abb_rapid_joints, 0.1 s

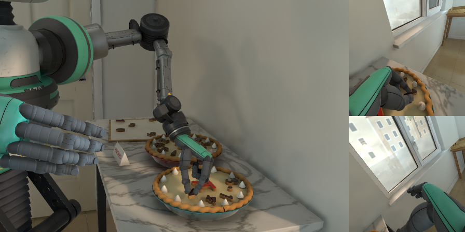R joints -10 42 41 134 -96 61 -124, 420 -284 327, 35 85 -39, 93 -35 7, 96, tips 15 -12 123, 21 106 124, 4 106 125, -13 107 122, -28 104 102. L joints -64 128 40 121 28 -29 122, 471 114 69, 3 -45 -89, -100 -5 0, 0, tips 15 -38 125, 16 -57 126, 6 -44 68, -10 -42 60, -22 -40 55. Torso joints 309. Base. Camera 704 -653 473, -34 90 -27, 93 36 3
T_ROB_R: MoveAbsJ [-10.2,42.5,41.3,133.8,-95.7,61.0,-124.1], vmax, fine, tool0;
T_ROB_R: g_MoveTo 96.0;
T_ROB_R: Set_thumb [14.9,-12.0,123.1];
T_ROB_R: Set_index [21.1,105.6,124.2];
T_ROB_R: Set_middle [3.9,106.3,125.3];
T_ROB_R: Set_ring [-12.5,106.7,121.6];
T_ROB_R: Set_little [-28.1,104.4,102.2];
T_ROB_L: MoveAbsJ [-64.1,128.4,39.5,120.5,27.7,-29.3,121.7], vmax, fine, tool0;
T_ROB_L: g_MoveTo 0.0;
T_ROB_L: Set_thumb [15.4,-37.8,124.8];
T_ROB_L: Set_index [16.1,-57.0,125.6];
T_ROB_L: Set_middle [6.3,-44.0,67.7];
T_ROB_L: Set_ring [-10.0,-41.8,60.2];
T_ROB_L: Set_little [-21.8,-40.3,54.7];
Set_torso [309.5];
Set_base [0.0,0.0,0.0];

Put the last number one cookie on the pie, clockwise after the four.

T_ROB_R: MoveAbsJ [-10.3,42.3,41.3,133.9,-95.8,61.1,-124.1], vmax, fine, tool0;
T_ROB_L: MoveAbsJ [-64.4,129.2,38.7,120.0,25.6,-28.9,124.0], vmax, fine, tool0;
T_ROB_L: Set_thumb [15.4,-42.8,123.3];
T_ROB_L: Set_index [16.3,-51.6,124.6];
T_ROB_L: Set_middle [6.3,-43.9,67.7];
T_ROB_L: Set_little [-21.5,-40.4,54.8];
Set_base [0.1,-0.1,0.0];
